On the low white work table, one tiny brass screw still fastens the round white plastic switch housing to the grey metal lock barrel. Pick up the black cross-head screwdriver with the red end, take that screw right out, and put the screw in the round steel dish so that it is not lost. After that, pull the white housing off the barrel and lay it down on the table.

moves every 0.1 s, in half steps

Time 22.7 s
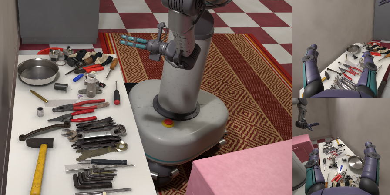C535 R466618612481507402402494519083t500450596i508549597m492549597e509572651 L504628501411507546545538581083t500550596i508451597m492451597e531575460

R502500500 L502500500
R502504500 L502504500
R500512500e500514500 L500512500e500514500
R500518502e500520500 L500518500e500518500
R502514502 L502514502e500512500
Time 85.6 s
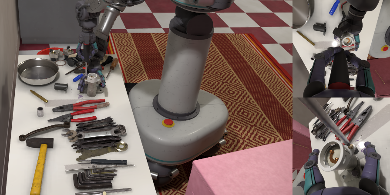C535 R474697538500550413413543524083t500451596i508548597m492548597e497630598 L469669542500600502600500508007t500510595i508495594m492488596e500592510

L504500499500616502500
L504500499500616500500e502516487
L504500499500616500500
L504500497500616500500
L504500497500616500500
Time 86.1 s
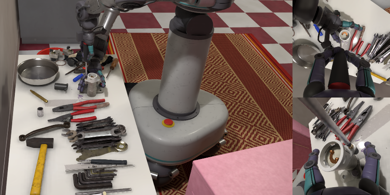C535 R474697538501550413413543524083t500451596i508548597m492548597e497630598 L469669541502600501543500410007t500510595i508495594m492488596e501595508

L502500498500616500500
L500498498500616500500e501510496
L500498498500616500500
L499500496500618500500
L499500496500618500500
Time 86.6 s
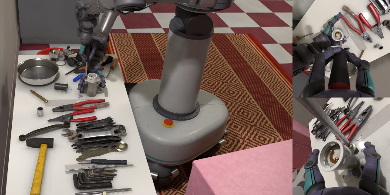C535 R474697538501550413413543524083t500451596i508548597m492548597e497630598 L469669541502600499447501415007t500510595i508495594m492488596e501596507

L500500498500616502500e499510496
L500500500500616502500
L498500500500616500500
L498498500500610500500
L500498500500576502500
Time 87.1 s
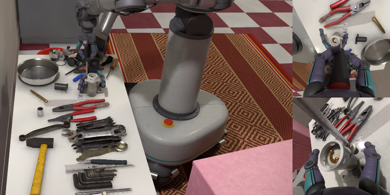C535 R474697538501550413413543524083t500451596i508548597m492548597e497630598 L469669541500600498401500514007t500510595i508495594m492488596e501597506

L500500498500536502500
L500500500500514500500
Le502508498
hold
hold
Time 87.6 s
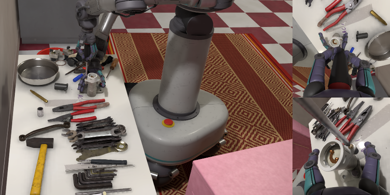C535 R474697538501550413413543524083t500451596i508548597m492548597e497630598 L468669540500600498403500524007t500510595i508495594m492488596e501598506

hold
L502502500
L502504500500498500500
L502504500500486500500
L502502500500472500500
L502502500500460500500
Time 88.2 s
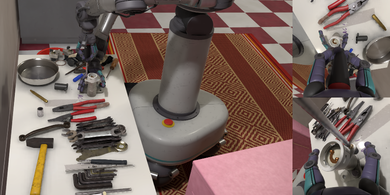C535 R474697538501550413413543524083t500451596i508548597m492548597e497630598 L469669540500600498400500509007t500510595i508495594m492488596e501598506

L502504500500448500500
L502504500500438500500
L502504500500428500500
L502504500498410500500e500506502
L504504501500394500500
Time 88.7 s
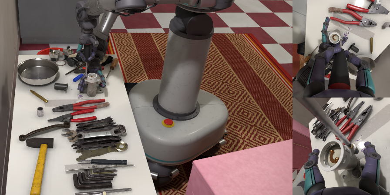C535 R474697538501550413413543524083t500451596i508548597m492548597e497630598 L469669541501600498418500442007t500510595i508495594m492488596e501598507

L504506501500386500500
L502506502500384500500
L502504502500386500500e498502502
L502504502500386500500
L503504504500384500500
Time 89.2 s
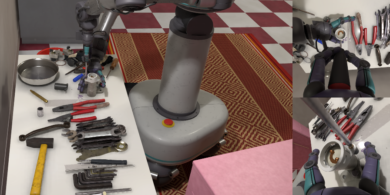C535 R474697538501550413413543524083t500451596i508548597m492548597e497630598 L469669541502600500512500401007t500510595i508495594m492488596e501596507

L501504504500384500500
L500504502500386500500e500500502
L500506502500386500500
L500506502500384500500
L498504500500384500500
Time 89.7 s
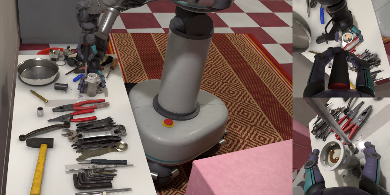C535 R474697538500550413413543524083t500451596i508548597m492548597e497630598 L469669542500600501594500465007t500510595i508495594m492488596e501594509

L498504500502386500500e497500507
L498504500502386500500
L500504500500386500500
L500504500500384500500
L500504498500384500500e498496513
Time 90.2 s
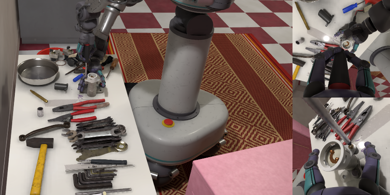C535 R474697538501550413413543524083t500451596i508548597m492548597e497630598 L468669542499600501582500558007t500510595i508495594m492488596e500591512

L500504498500386500500
L500504498500386500500
L500504498500384500500
L502504498500384500500e500496512
L502504498500394502500
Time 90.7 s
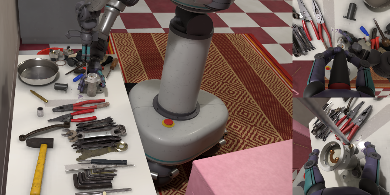C535 R474697538501550413413543524083t500451596i508548597m492548597e497630598 L468669541498600499487501599007t500510595i508495594m492488596e500589516

L502500500500434502500
L500496500502484500500
L500496502502544500500
L502496502500592502500
L502498502500612502500
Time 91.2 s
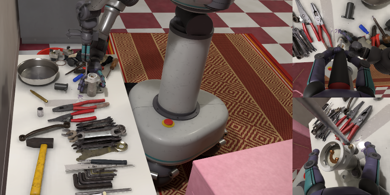C535 R474697538501550413413543524083t500451596i508548597m492548597e497630598 L468669541498600500505500600007t500510595i508495594m492488596e500588515

L501500504500616500500e500518480
L501500504500616500500
L502500502500616500500
L504500501500616500500
L504498501500616500500
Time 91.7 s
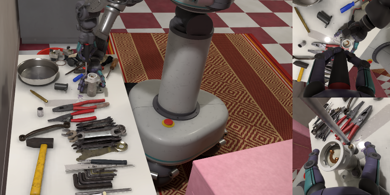C535 R474697538501550413413543524083t500451596i508548597m492548597e497630598 L468669542499600502586500550007t500510595i508495594m492488596e500591511

L504498501500616502500e499514486
L504500499500616502500
L504500499500616500500
L504500499500618500500
L504500497500618500500e502514489
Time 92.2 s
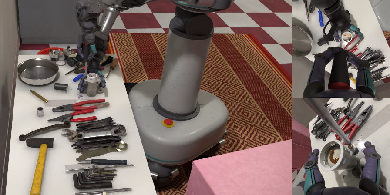C535 R474697538500550413413543524083t500451596i508548597m492548597e497630598 L469669542501600502577500436007t500510595i508495594m492488596e501594508

L504500497500616500500
L504500497500616500500
L502500498500616500500
L502500498500616500500
L500500498500616500500e503506495
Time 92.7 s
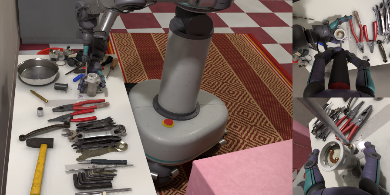C535 R474697538501550413413543524083t500451596i508548597m492548597e497630598 L469669541502600500478500403007t500510595i508495594m492488596e501596507

L500498498500616502500
L499500496500616502500
L500500498500616500500e501510496
L500500500498616500500
L498500498500616500500
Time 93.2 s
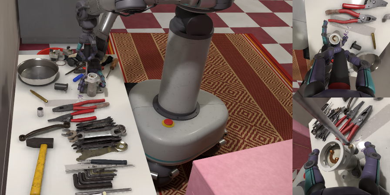C535 R474697538501550413413543524083t500451596i508548597m492548597e497630598 L469669540501600498403500476007t500510595i508495594m492488596e501597506

L498500500500610500500
L498500500500576500500
L500498500500538500500
L502498500500514500500
hold
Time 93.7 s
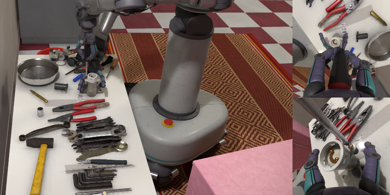C535 R474697538501550413413543524083t500451596i508548597m492548597e497630598 L468669540500600498403501524007t500510595i508495594m492488596e501597506

hold
L500502502
L500504500500498502500
L502504500500486500500e502508498
L502502500500472500500
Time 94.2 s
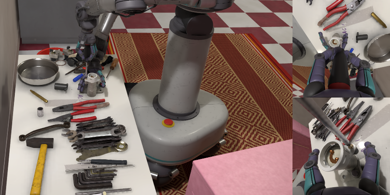C535 R474697538500550413413543524083t500451596i508548597m492548597e497630598 L468669540500600498401500517007t500510595i508495594m492488596e501598506

L502502500500460500500
L502504500500448500500
L502504500500438500500
L504504501500428500500t500480488i500509496m500524486e500506500
L504504501500410500500
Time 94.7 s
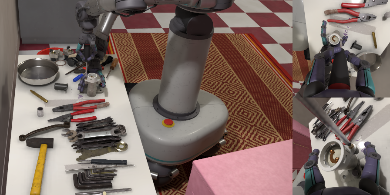C535 R474697538501550413413543524083t500451596i508548597m492548597e497630598 L469669540501600498408500460007t500510595i508495594m492488596e501598506

L504506501500394500500
L502506502500388500500
L502504502500386500500e500500502
L503504504500384500500
L503506504500384500500
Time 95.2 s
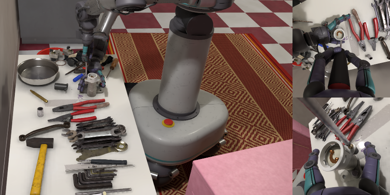C535 R474697538500550413413543524083t500451596i508548597m492548597e497630598 L469669541502600500480500402007t500510595i508495594m492488596e501597507

L500506502500386500500e500502502
L500504502500386500500
L500504502500384500500
L500506502500384500500e499500504
L498504502500386500500
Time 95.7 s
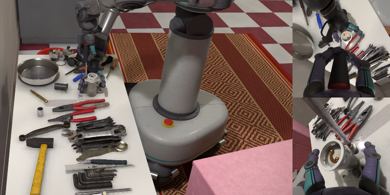C535 R474697538501550413413543524083t500451596i508548597m492548597e497630598 L469669542502600502584500445007t500510595i508495594m492488596e501595508

L498504502500386500500
L498506500500386502500
L500504500500386500500e499494506
L498504498500384500500
L498506498500384500500
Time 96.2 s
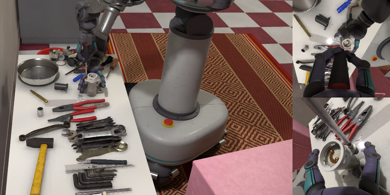C535 R474697538501550413413543524083t500451596i508548597m492548597e497630598 L468669542499600502587500548007t500510595i508495594m492489596e500592510

L500504498500386500500e500496508
L500504498500386500500
L500506498500384500500
L500504498498384500500
L502504498500386500500e499494515
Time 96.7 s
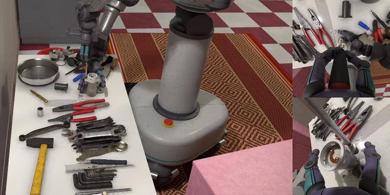C535 R474697538501550413413543524083t500451596i508548597m492548597e497630598 L468669541498600500498500600007t500510595i508495594m492488596e500590514

L502504498500394500500
L502500498500434500500
L502496500500484500500
L500496502500544500500
L500496502500592502500
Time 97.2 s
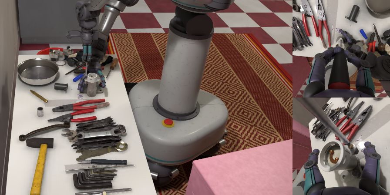C535 R474697538501550413413543524083t500451596i508548597m492548597e497630598 L468669541498600500483500599007t500510595i508495595m492488596e500588515

L501498504500612502500t500481489m500523487e500514480
L503500504500616500500
L502500502500616500500
L504500501500616500500
L504500501500616500500
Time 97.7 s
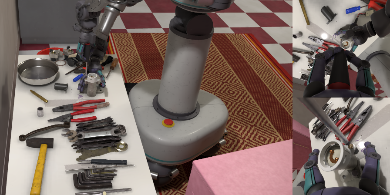C535 R474697538501550413413543524083t500451596i508548597m492548597e497630598 L468669542499600502580500560007t500510595i508495595m492488596e500591511

L502500502500616500500e503512485
L504500501500616500500
L504500499500616500500
L504500499500616500500e502512489
L504498499500618500500
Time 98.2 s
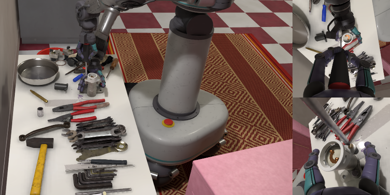C535 R474697538501550413413543524083t500451596i508548597m492548597e497630598 L469669542501600502589500455007t500510595i508495595m492488596e501594508

L504498497500618500500
L504500497500616500500
L502500500502616500500e501514494
L502500498502616500500
L501500496500616502500
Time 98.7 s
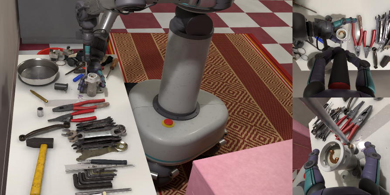C535 R474697538501550413413543524083t500451596i508548597m492548597e497630598 L469669541502600500500500400007t500510595i508495595m492488596e501596507

L502500498500616502500
L500500498500616500500e502508498
L498500498498616500500
L498500498500616500500
L498498498500616500500e501506496
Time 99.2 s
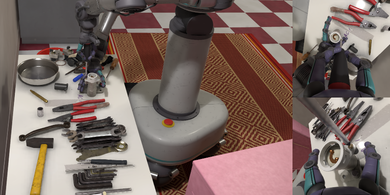C535 R474697538501550413413543524083t500451596i508548597m492548597e497630598 L469669540501600498411501455007t500510595i508495595m492488596e501597506

L498498498500616500500
L500500500500610500500
L500500502500576502500
L500500500500538502500
L500500500500514500500
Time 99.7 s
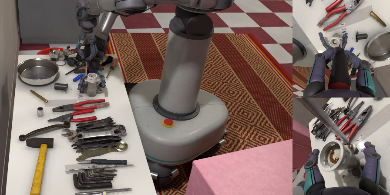C535 R474697538501550413413543524083t500451596i508548597m492548597e497630598 L468669540499600498403500523007t500510595i508495595m492488596e501597506

hold
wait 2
L502502500
L502504500500498500500
L502504500500486500500
L502502500500472500500
